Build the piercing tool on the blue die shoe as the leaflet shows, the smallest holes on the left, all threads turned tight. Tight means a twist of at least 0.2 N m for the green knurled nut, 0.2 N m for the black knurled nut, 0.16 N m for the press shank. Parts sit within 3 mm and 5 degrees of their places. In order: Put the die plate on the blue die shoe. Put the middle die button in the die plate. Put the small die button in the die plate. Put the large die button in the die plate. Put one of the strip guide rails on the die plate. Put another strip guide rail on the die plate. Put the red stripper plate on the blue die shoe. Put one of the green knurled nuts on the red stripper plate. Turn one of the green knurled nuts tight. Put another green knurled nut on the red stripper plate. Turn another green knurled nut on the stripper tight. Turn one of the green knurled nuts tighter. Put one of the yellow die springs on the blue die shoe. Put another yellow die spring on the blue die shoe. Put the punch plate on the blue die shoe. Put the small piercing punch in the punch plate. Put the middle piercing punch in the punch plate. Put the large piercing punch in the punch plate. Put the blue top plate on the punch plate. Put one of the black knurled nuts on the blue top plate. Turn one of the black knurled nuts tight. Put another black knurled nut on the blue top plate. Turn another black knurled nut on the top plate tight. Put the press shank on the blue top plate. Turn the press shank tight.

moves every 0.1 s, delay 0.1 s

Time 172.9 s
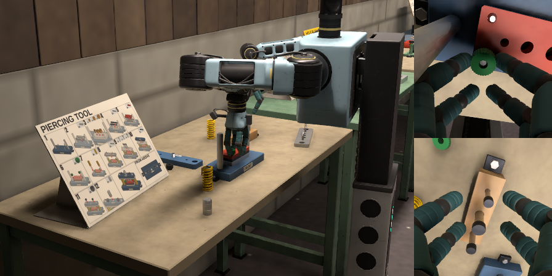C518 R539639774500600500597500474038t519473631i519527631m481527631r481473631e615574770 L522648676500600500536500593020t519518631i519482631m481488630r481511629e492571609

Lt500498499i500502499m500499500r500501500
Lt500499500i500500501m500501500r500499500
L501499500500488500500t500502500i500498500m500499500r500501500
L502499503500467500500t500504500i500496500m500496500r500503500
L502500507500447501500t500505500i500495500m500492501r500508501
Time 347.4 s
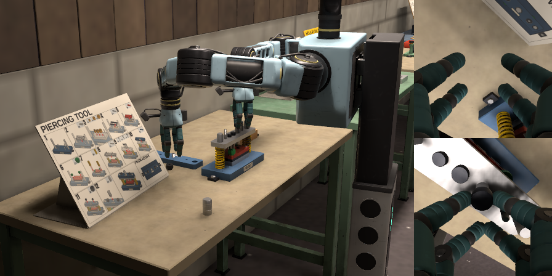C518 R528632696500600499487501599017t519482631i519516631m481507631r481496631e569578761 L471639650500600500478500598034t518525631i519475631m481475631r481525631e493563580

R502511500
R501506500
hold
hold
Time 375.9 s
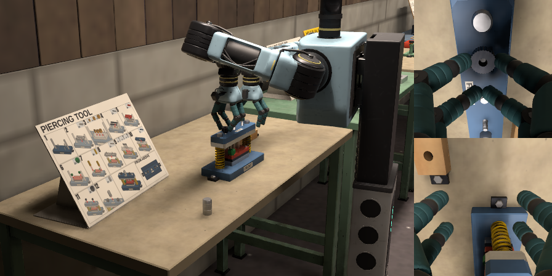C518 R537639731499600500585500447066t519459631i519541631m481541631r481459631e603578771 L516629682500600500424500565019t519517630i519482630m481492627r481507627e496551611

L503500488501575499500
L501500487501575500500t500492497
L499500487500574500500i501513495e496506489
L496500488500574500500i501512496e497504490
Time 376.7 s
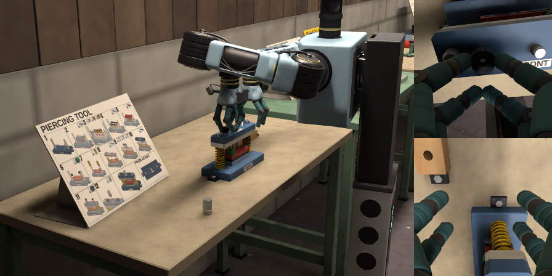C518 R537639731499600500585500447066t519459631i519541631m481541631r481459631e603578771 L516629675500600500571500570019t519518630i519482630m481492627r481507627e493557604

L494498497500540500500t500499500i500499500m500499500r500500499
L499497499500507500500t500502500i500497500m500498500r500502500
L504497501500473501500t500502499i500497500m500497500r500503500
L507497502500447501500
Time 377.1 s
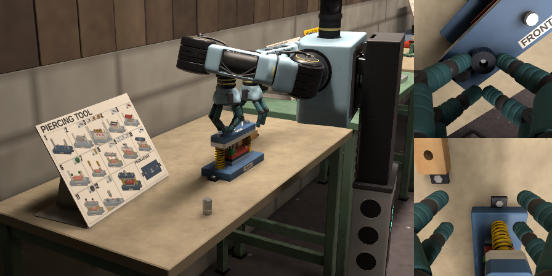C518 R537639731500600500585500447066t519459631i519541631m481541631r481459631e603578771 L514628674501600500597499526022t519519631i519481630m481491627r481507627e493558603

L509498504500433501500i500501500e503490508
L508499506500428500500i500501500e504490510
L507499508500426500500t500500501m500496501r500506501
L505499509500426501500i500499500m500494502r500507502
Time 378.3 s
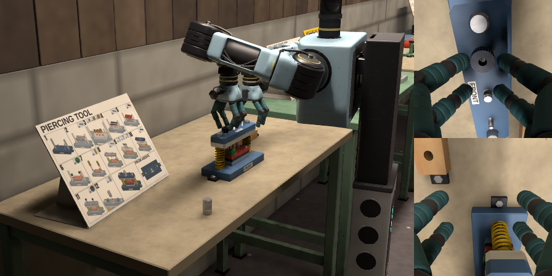C518 R537639731500600500585500447066t519459631i519541631m481541631r481459631e603578771 L515628682500600500417500556026t519521631i519479630m481480630r481520630e497551611

L490500499500426500500r500501501e504490501
L490500497500426500500
L490502495500425500500
L492503495500438501500t500496500i500505500m500505500r500495500
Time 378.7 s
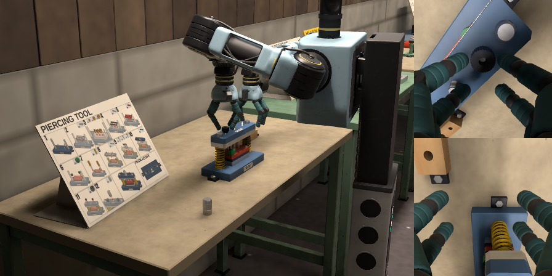C518 R537639731500600500585500447066t519459631i519541631m481541631r481459631e603578771 L512628683500600500403500477027t519522631i519478631m481478631r481521631e498547612

L496502496500460500500
L500500499500493500500t500496500
L504500501500527500500t500496498i500508497m500507497r500493497
L508500502500553500500t500489496i500518493m500516494r500484494
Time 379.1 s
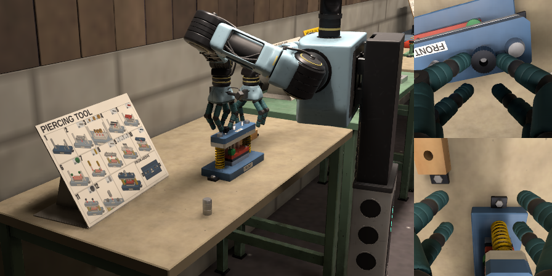C518 R537639731500600500585500447066t519459631i519541631m481541631r481459631e603578771 L510629682500600500427500432022t519519631i519481632m481483631r481517631e499545612

L510500502500567500500t500486495i500523490m500520491r500480491
L511500500500572500500t500487495i500521490m500514493r500486493
L511499498501574500500t500487496i500520492m500508497r500492497
L511500496501574499500t500489497i500518493m500505498r500495498
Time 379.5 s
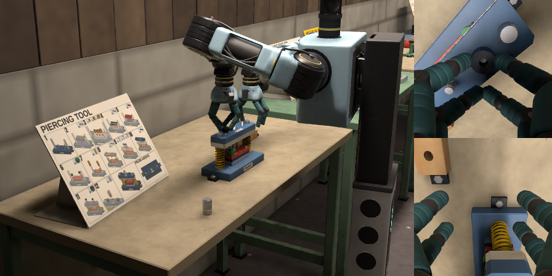C518 R537639731500600500585500447066t519459631i519541631m481541631r481459631e603578771 L513629683499600500401499489019t519518630i519483631m481494627r481506627e498548612

L510499494500574499500t500490497i500516494m500503499r500496499
L509500492500574499500t500492498i500514495m500502500r500498500e496507494
L508500490500575500500t500494498i500512496m500499500r500501500
L506500489500575500500t500495499i500510497m500498501r500502501
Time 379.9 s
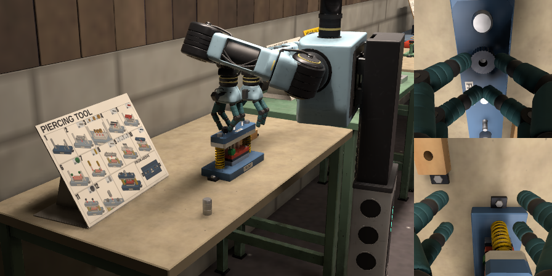C518 R537639731500600500585500447066t519459631i519541631m481541631r481459631e603578771 L516629682500600500424500565019t519517631i519482631m481493627r481506628e496552611

L503500488500575500500t500496499i500508497m500496501r500503501
L501500488500574499500i500507498r500504501
L499500488500574499500t500497499m500496501
L497500488500574499500i500507498
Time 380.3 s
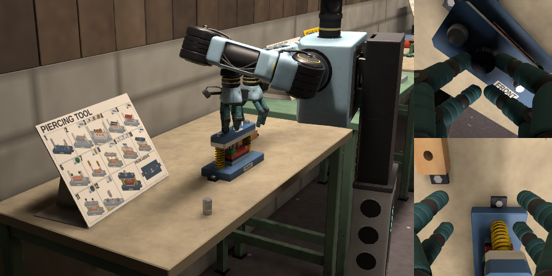C518 R537639731499600500585500447066t519459631i519541631m481541631r481459631e603578771 L517629679500600500486500599020t519518631i519482631m481491628r481509628e495554608

L494500489500575499500t500496499i500509497m500500501r500499500e496506487
L492500491500575499500t500494498i500511496m500503499r500497499e497506490
L491500492501575499500t500493498i500512496m500505499r500496499e498506492
L493500494501562500500i500511497m500503499
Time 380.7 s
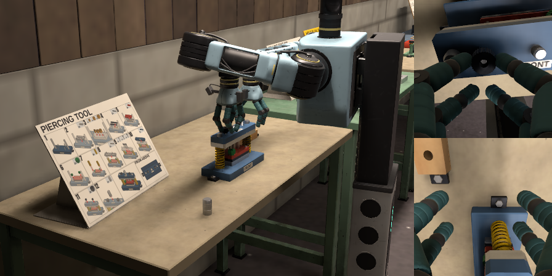C518 R537639731500600500585500447066t519459631i519541631m481541631r481459631e603578771 L516629676500600500564500577020t519519631i519482631m481489629r481511629e493557604

L496500495501540500500i500510497
L498500497t500494498i500508497m500499500r500501500
Lt500495499i500507498m500498501r500503501
Lt500496499i500506498m500497501
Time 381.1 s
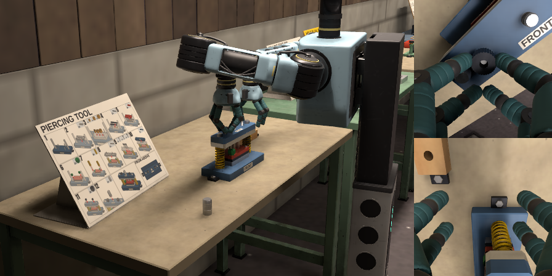C518 R537639731500600500585500447066t519459631i519541631m481541631r481459631e603578771 L514629674500600500597499523019t519518631i519483631m481492628r481508628e493558602

Li500505498m500496501r500504501
hold
Lt500497499i500504499m500499500r500501500
L501499498t500499500i500501500m500501500r500499500
L501498499500496500500t500501500i500499500m500501500r500499500
L504497500500477500500t500503500i500497500m500498500r500502500
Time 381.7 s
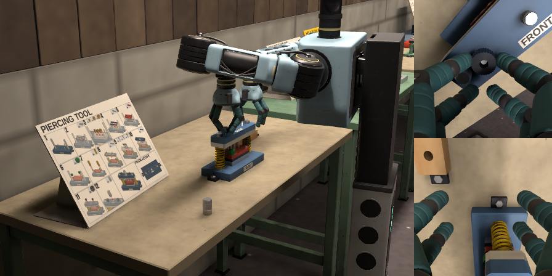C518 R537639731500600500585500447066t519459631i519541631m481541631r481459631e603578771 L514629674501600500598499522021t519519631i519482631m481488629r481512629e493558602

L507497501500455500500t500504500i500497500m500497500r500503500
L509497503500438501500
L509498505499430501500t499500500m500494501r500506501
L507499508499427500500m500494501r500506501e504491512
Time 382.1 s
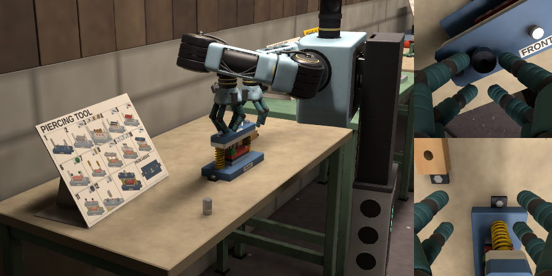C518 R537639731500600500585500447066t519459631i519541631m481541631r481459631e603578771 L515628675501600500587499549027t519522631i519479631m481487629r481513629e493557603

L505499509500426500500m500494502r500506502
L503500510500426501500m500496501r500504501
L501499509500425501500r500503501
L499500509500425501500
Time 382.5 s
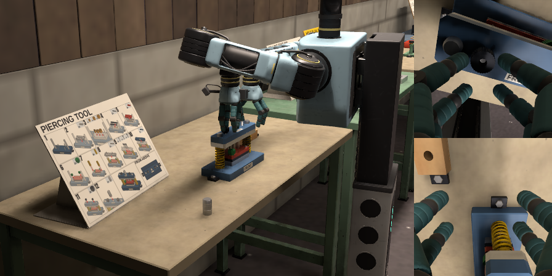C518 R537639731500600500585500447066t519459631i519541631m481541631r481459631e603578771 L517628677501600500526500597027t518522631i519479631m481481631r481519631e494554607

L498499509500426501500m500499500
L495499508500426501500e505490509
L493499507500426501500e506489509
L492500505501425501500
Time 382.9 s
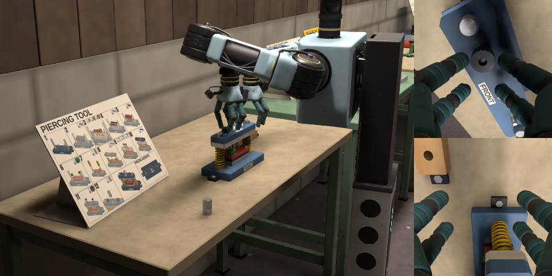C518 R537639731500600500585500447066t519459631i519541631m481541631r481459631e603578771 L516628681500600500438500578027t518522631i519479631m481479631r481521631e496552611

L491500503501425501500
L490499500500426500500
L489499498500426500500
L490501496500426500500
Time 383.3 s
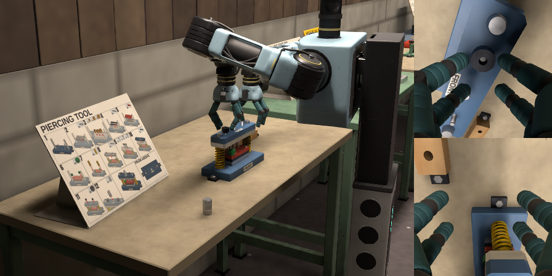C518 R537639731500600500585500447066t519459631i519541631m481541631r481459631e603578771 L513628683499600500400499507027t518522631i519478631m481479631r481521631e498548612

L491503495500429501500t500495500i500505500m500505500r500495500
L494503496500449501500t500493498i500511497m500510497r500490497
L497502497500475500500t500496500i500504500m500504500r500496500
L502500500500511500500t500494498i500510496m500508497r500492497
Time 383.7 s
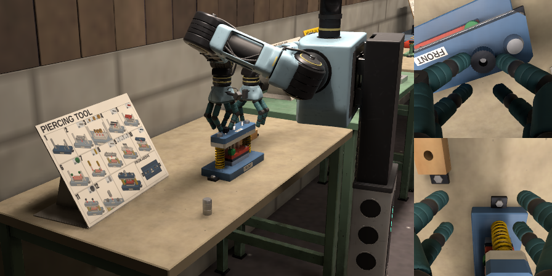C518 R537639731500600500585500447066t519459631i519541631m481541631r481459631e603578771 L510629682500600500423499436021t518519631i519482631m481483631r481517631e499546612

L506500502500541500500t500489496i500517493m500513495r500487495
L509500503500561500500t500488495i500519492m500514494r500486494
L511500502501570500500t500488496i500518493e497509502
L512500499501573499500t500489497i500516494m500504499r500496499
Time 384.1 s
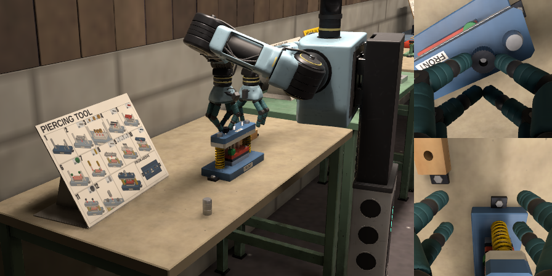C518 R537639731500600500585500447066t519459631i519541631m481541631r481459631e603578771 L511629683500600500408499460019t518518630i519483631m481494627r481506627e498547612

L512500497500574499500t500491497i500515494m500502499r500497499
L511500495500575499500i500514496m500501500r500499500
L510500493500575500500t500492498i500512496m500499500r500500501
L508500491501574500500t500494499i500511497m500499501r500501501
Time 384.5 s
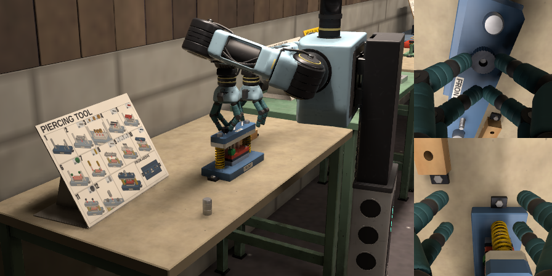C518 R537639731500600500585500447066t519459631i519541631m481541631r481459631e603578771 L515629683500600500408500539019t518518631i519482631m481493627r481506627e497550612

L507500489501574500500i500510497m500498501r500502501
L505500488500574499500t500495498i500509497m500497501r500503500e495508490
L502500488500575499500t500496499i500507498m500496502r500504501e496507490
L500500488500574499500t500497499i500505499m500495502r500505502e496507490
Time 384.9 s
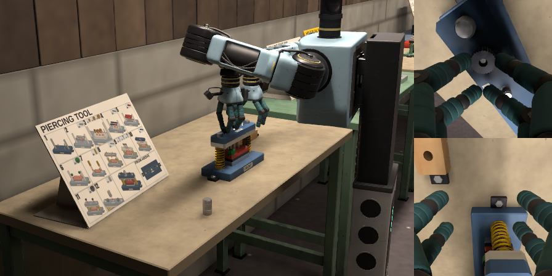C518 R537639731499600500585500447066t519459631i519541631m481541631r481459631e603578771 L517629680500600501466499594020t518518631i519482631m481491628r481508628e495553609

L498500488500575500500i500506498m500497501r500503501e496508490
L496500489500574500500t500496499i500507498m500499500r500501500e496508489
L494500490500575500500e496508489
L492500491500574499500t500495498i500508497m500502499r500498499e496509489
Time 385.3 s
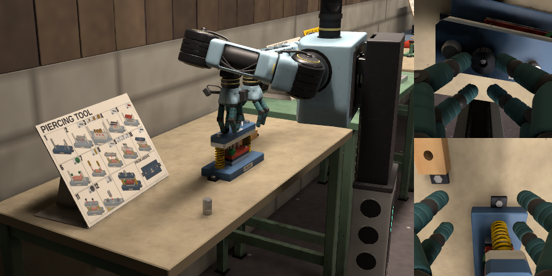C518 R537639731499600500585500447066t519459631i519541631m481541631r481459631e603578771 L517629677500600500537500593020t518518631i519482631m481487630r481512630e494555606

L492501493500571499500i500509497e497508492
L494501495500551499500t500494498m500502499r500498499
L496500497500530500500t500493498i500511497m500504499r500496499
Lt500491497i500513495m500505498r500495498
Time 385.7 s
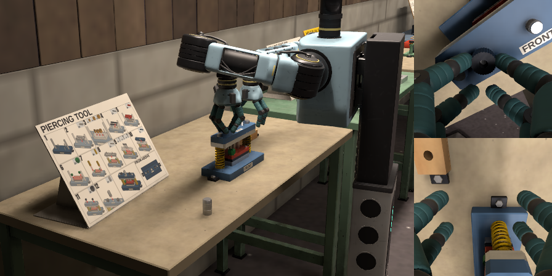C518 R537639731500600500585500447066t519459631i519541631m481541631r481459631e603578771 L515629675501600500592500538020t519518631i519482631m481489629r481511629e493558603

Lm500505498
Lt500492498i500512496m500502499r500498499
Li500511496
Lt500493498m500499500r500501500
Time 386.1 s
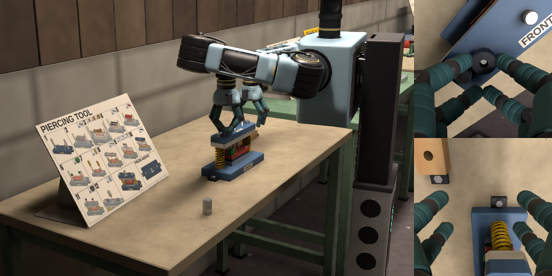C518 R537639731500600500585500447066t519459631i519541631m481541631r481459631e603578771 L514629674500600500598500521019t519518631i519483631m481492628r481508627e493558603

Lt500496499i500505498r500501500
L501499499500499500500t500500499i500500501m500501500r500499500
L502498499500487500500t500502500i500498500m500498500r500502500
L505497501500465500500t500503500i500497500m500497500r500503500
L508497503500445500500
L509497505500433501500m500498500r500502500
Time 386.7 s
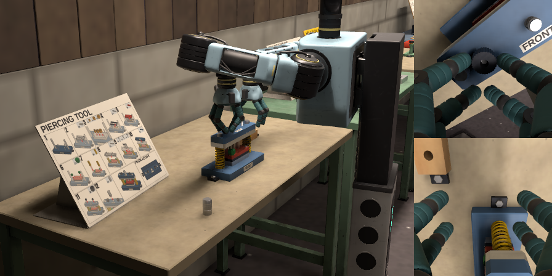C518 R537639731500600500585500447066t519459631i519541631m481541631r481459631e603578771 L514629674500600500594500534024t519521631i519481631m481491628r481509627e493558603

L508498506500428501500t500499500m500494502r500506502
L507499507500426501500i500499500m500492503r500508503e504490510
L505500508500426501500t500499500m500492503r500509503e505490512
L502500509500426501500t500501500m500494502e505490512
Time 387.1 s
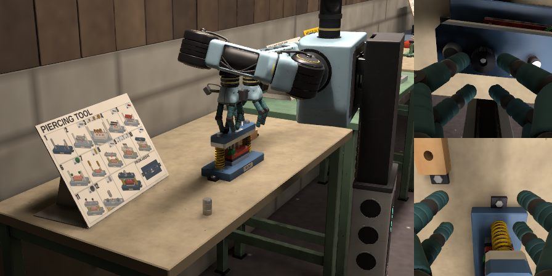C518 R537639731500600500585500447066t519459631i519541631m481541631r481459631e603578771 L517628677500600500535500594026t519521631i519479631m481484630r481516630e494555606

L500500510500426501500t500501500m500496501r500504501e505492512
L498499510501426500500e505492511
L496499509500425500500r500502500
L494499507500425501500m500499500
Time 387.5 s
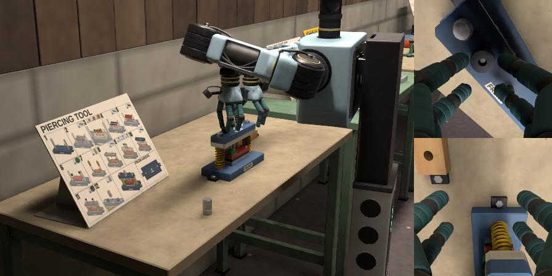C518 R537639731500600500585500447066t519459631i519541631m481541631r481459631e603578771 L517628681500600500455500590027t519522631i519478631m481479631r481520631e496552610

L492499505500425501500r500501500
L491500504500426501500
L490500502500426501500
L490500500500426501500
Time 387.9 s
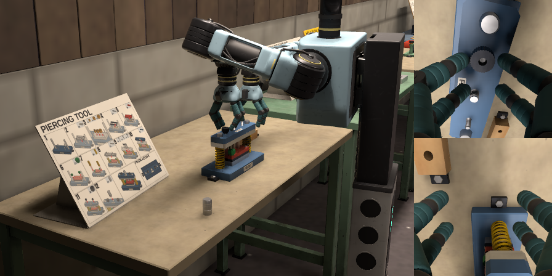C518 R537639731500600500585500447066t519459631i519541631m481541631r481459631e603578771 L515628682500600500407500537027t519522631i519478631m481479631r481521631e497549612

L490500497500426501500
L491502495500426500500
L492502495501438500500t500495500i500505500m500505500r500496500e504489499
L495502496500460500500
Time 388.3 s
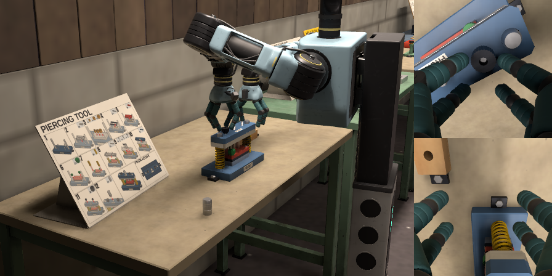C518 R537639731500600500585500447066t519459631i519541631m481541631r481459631e603578771 L511628682500600500414500449027t519522631i519479631m481479631r481521631e498547612

L499501498500493500500r500496500
L505500501500527500500t500496498i500508497m500506498r500494498
L508500502500553500500t500490496i500517493m500514494r500486494
L510500502501567500500t500488495i500520491m500517492r500483492
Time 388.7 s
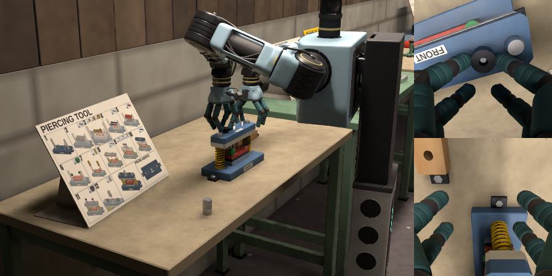C518 R537639731500600500585500447066t519459631i519541631m481541631r481459631e603578771 L511629682500600500417500444020t519519631i519482631m481486630r481515630e499545612

L511500500501572500500i500518492m500512494r500488495
L512500498501573500500t500488496i500520492m500507497r500493498
L511500496500574500500i500519492m500505498r500495498
L510500494500575500500i500518493
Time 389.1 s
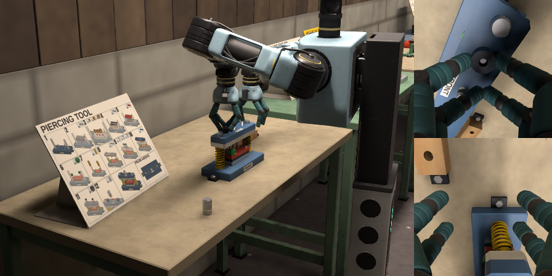C518 R537639731500600500585500447066t519459631i519541631m481541631r481459631e603578771 L514629683500600500402500519019t519517630i519483631m481494626r481506627e497549612

L509500492500575499500t500489497m500504499r500496499
L507499490500574499500t500490497i500517494r500497499e496507493
L505500489500574499500t500491497i500516494m500503499
L503500488500574500500t500492498i500514495m500501500r500499500
